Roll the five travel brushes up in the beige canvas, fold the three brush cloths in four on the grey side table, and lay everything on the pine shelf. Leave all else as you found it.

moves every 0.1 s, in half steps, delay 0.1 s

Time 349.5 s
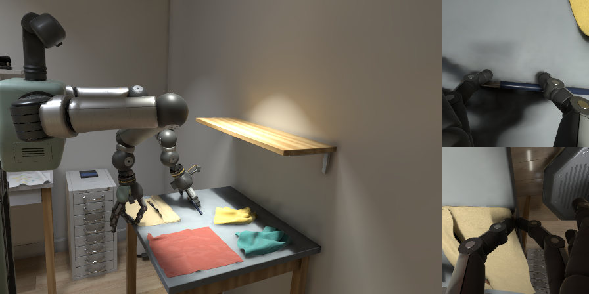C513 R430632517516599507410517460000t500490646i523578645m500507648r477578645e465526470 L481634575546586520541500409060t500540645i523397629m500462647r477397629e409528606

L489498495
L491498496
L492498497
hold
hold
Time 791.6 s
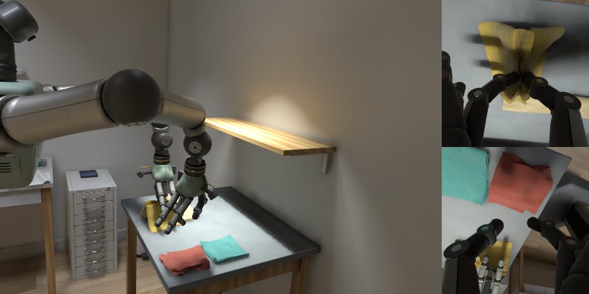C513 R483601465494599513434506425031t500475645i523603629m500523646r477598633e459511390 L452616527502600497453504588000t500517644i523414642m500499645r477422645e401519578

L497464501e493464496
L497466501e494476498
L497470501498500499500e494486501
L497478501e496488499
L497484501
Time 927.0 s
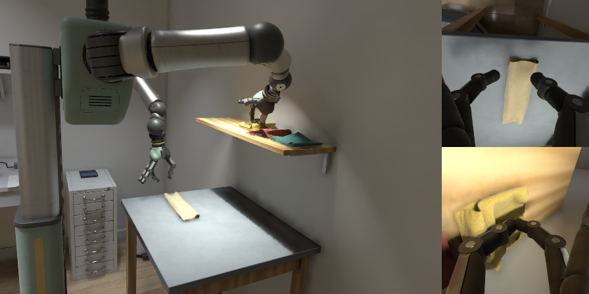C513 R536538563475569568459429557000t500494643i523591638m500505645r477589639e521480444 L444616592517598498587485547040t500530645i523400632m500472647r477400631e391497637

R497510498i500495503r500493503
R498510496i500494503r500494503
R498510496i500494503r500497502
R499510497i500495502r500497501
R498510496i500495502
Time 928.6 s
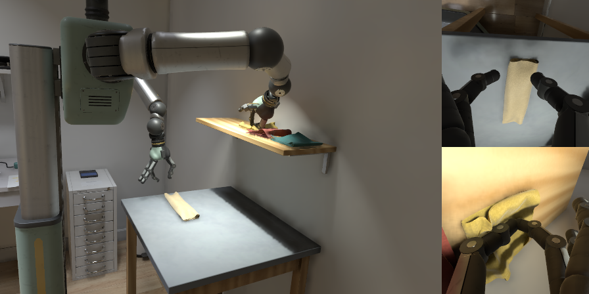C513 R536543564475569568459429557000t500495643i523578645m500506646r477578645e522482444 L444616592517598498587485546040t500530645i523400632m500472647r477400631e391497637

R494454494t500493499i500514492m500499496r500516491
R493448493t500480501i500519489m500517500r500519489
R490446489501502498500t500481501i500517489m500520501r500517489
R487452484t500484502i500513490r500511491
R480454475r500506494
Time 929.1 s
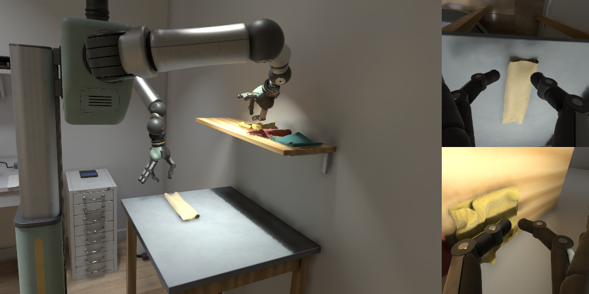C513 R535532563476569568459429557016t500482644i523595635m500516645r477596635e521477442 L444616592517598498587485547040t500530645i523400632m500472647r477400631e391497637

R476458470
R473464468r500502498
R473472468i500501499e494484472
R477478473r500505496
R483484479
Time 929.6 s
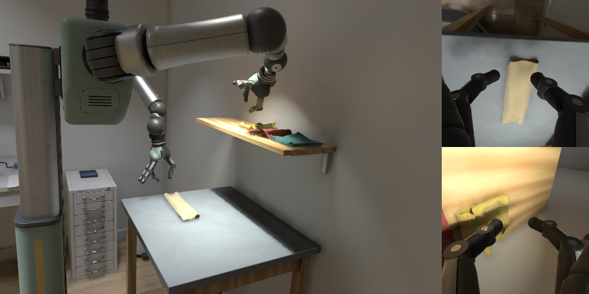C513 R529523556476569569459429557033t500474645i523602629m500525646r477598633e520473433 L444616592517598498587485547040t500530645i523400632m500472647r477400631e391497637

R489492488
hold
hold
hold
hold
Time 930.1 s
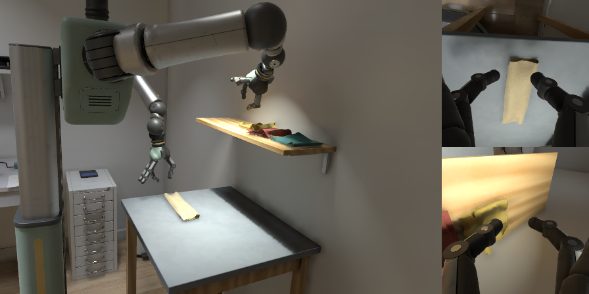C513 R526520553476569568459429557033t500474645i523602629m500525646r477601630e519472430 L444616592517598498587485547040t500530645i523400632m500472647r477400631e391497637

R507502504501498498500t500502500m500499500
R515504514503498495500t500505500m500496500
R525510524505500492500t500509500m500492500
R532516528505500492500t500505500m500490500
R534518529504500491500t500505500m500496500
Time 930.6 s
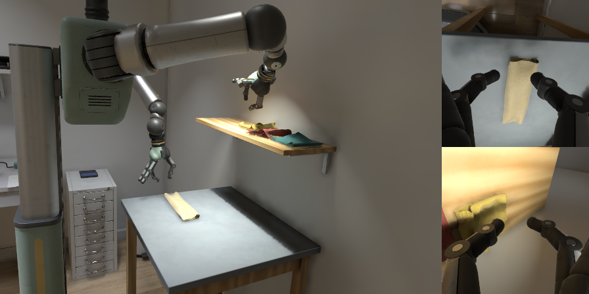C513 R530521556478568570456429555027t500477645i523602629m500522646r477602630e520473433 L444616592517598498587485547040t500530645i523400632m500472647r477400631e391497637

R534520529504500491500t500505500m500496500
R533520526504500493500t500504499i500500501m500496499
R531522525t500511496i500497503m500484494r500498501
R532524524t500501500i500500501m500499500r500501499
R529526521501500498500t500505498i500498501m500494498r500500499
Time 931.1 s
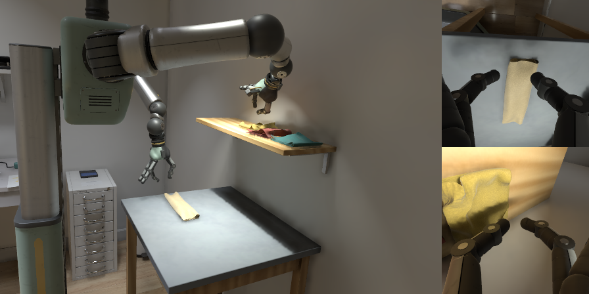C513 R540527565481567572452430553010t500485644i523602629m500512645r477601631e521476443 L444616592517598498587485546040t500530645i523400632m500472647r477400631e391497637

R526524519t500497502i500501499m500507503
R523522515i500501499r500504496
R517518511i500503498m500505502r500502498
R510514507i500504496
R504506501i500502498
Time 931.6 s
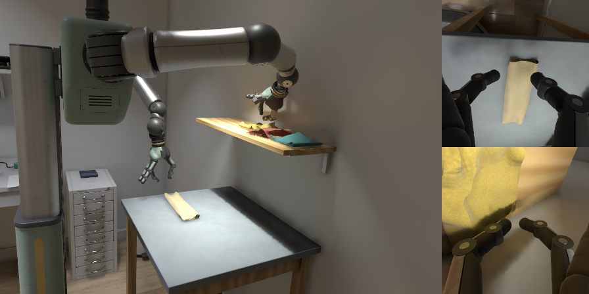C513 R547534571481567572451430552010t500485645i523600631m500513646r477598633e521479451 L444616592517598498587485547040t500530645i523400632m500472647r477400631e391497637

Rr500502498
hold
hold
R499502497r500504497
R499506497
R499510497
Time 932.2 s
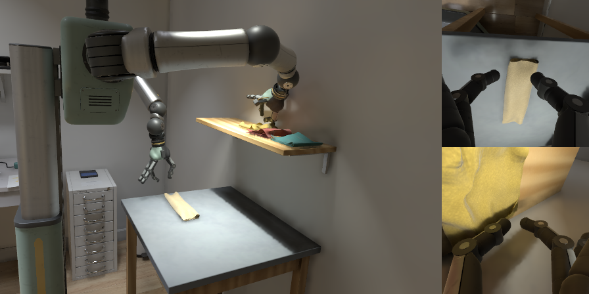C513 R548535572482567572451430552011t500485645i523602629m500514646r477595635e521480452 L444616592517598498587485547040t500530645i523400632m500472647r477400631e391497636

R498510496r500504496
R498510496500502500500r500504496e499500504
R499508497
R499508497r500503498
R498510496
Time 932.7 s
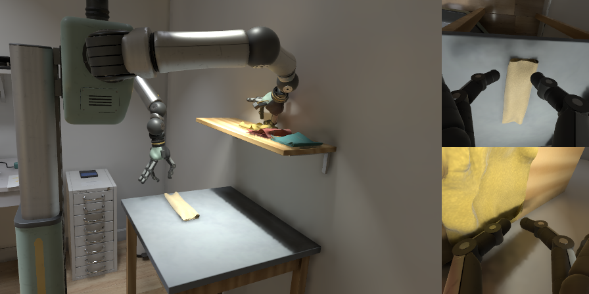C513 R548538572482567572452430553011t500485645i523602629m500514646r477598633e521481452 L444616592517598498587485547040t500530645i523400632m500472647r477400631e391497636

R498510496r500504496
R499510497
R499510497r500502498
R498510496
R498512496
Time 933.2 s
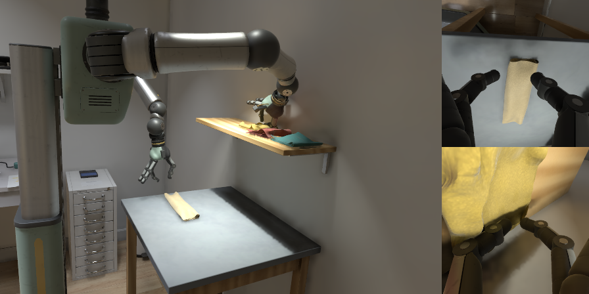C513 R548541572482567572452430553010t500486644i523602629m500514646r477602629e521482453 L444616592517598498587485547040t500530645i523400632m500472647r477400631e391497637

R499516497t500496501
R499498497500500500500t500494502
R497494498t500492503
Rt500491503
hold
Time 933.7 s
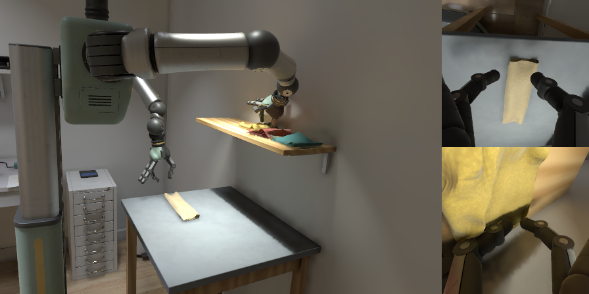C513 R548541571483567572451430553009t500487644i523602629m500514646r477603629e521483452 L444616592517598498587485546040t500530645i523400632m500472647r477400631e391497636

Rt500493502
Rt500493502
hold
R496492495t500493502
R496478492
R496464488498500499500t500494502
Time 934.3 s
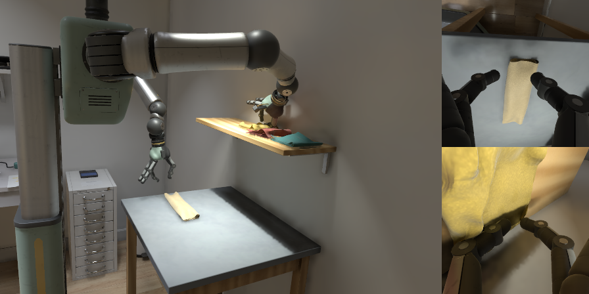C513 R548540572482567572451430553012t500484645i523602629m500514646r477603629e521482452 L444616592517598498587485547040t500530645i523400632m500472647r477400631e391497636

R497458483t500499501
R496466473t500503499
R497476465t500505499
R503484452
R506488444
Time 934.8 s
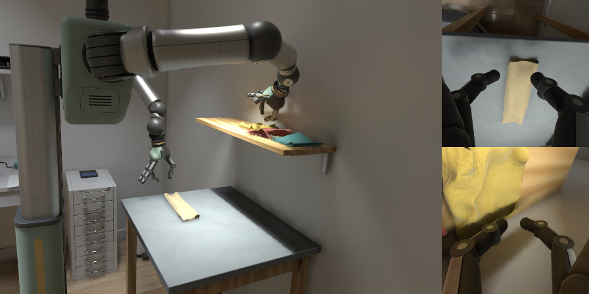C513 R547532567483568572451431553015t500481646i523602629m500514646r477603629e521478447 L444616592517598498587485546040t500530645i523400632m500472647r477400631e391497637

R506490439
R507492438
R508498443499500502500e496494462
R509502446498500503500
R510506449498500506500
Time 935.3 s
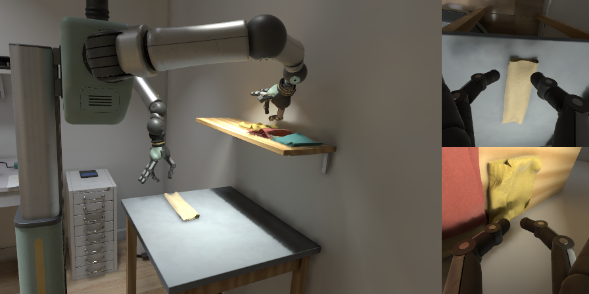C513 R550530552483567572451431553012t500484645i523602629m500514646r477603629e521477433 L444616592517598498587485546040t500530645i523400632m500472647r477400631e391497637

R511508450496500509500
R511512454493500510500
R510512459493500510500
R506512468496500509500
R506508476498500506500
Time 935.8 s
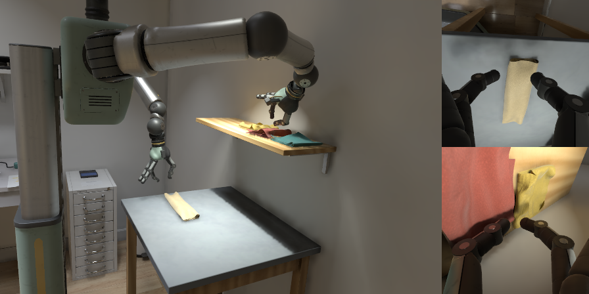C513 R553533539478569569457430556012t500484645i523602629m500514646r477603629e520477428 L444616592517598498587485547040t500530645i523400632m500472647r477400631e391497637

R503504485498500503500
hold
hold
hold
hold
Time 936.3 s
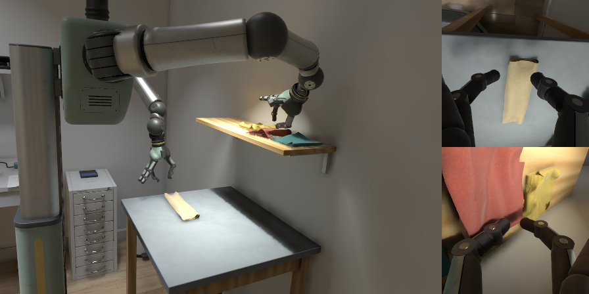C513 R554535536475569568459429557012t500484645i523602629m500514646r477603629e520477427 L444616592517598498587485546040t500530645i523400632m500472647r477400631e391497637

R497502498
R497506498
R498508499
R500510500
R498512499
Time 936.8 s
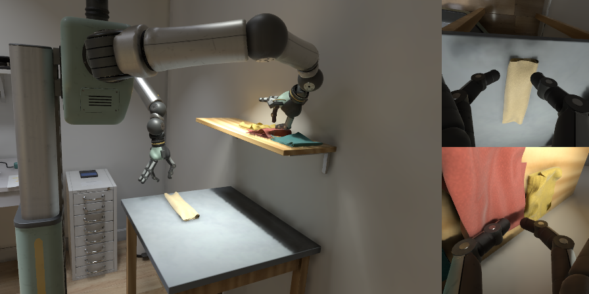C513 R554536536475569568459429557012t500484645i523602629m500514646r477603629e520478427 L444616592517598498587485547040t500530645i523400632m500472647r477400631e391497637

R498510499
R498508499
R498510499
R497510498
R497510501
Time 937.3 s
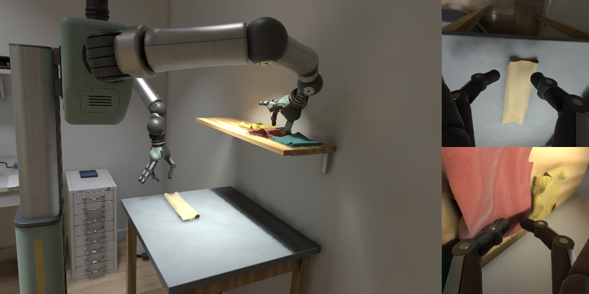C513 R554539537475569568459429557012t500484645i523602629m500514646r477603629e520480428 L444616592517598498587485546040t500530645i523400632m500472647r477400631e391497637

R497510501501498498500
R498510499
R498512499t500499500
R497514501t500497501
R498498499
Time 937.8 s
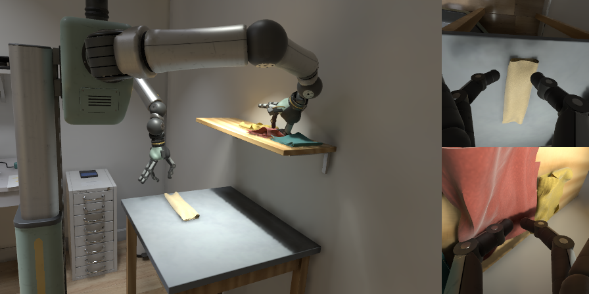C513 R554542537476569568458429557007t500489643i523602629m500514646r477603629e521481429 L444616592517598498587485546040t500530645i523400632m500472647r477400631e391497637

Rt500493502
Rt500493502
Rt500493502
R498500496
Rt500493502
R498500496t500491502m500502500 Lt500499500i500497497m500501500r500498498
R498488496t500487502m500505500
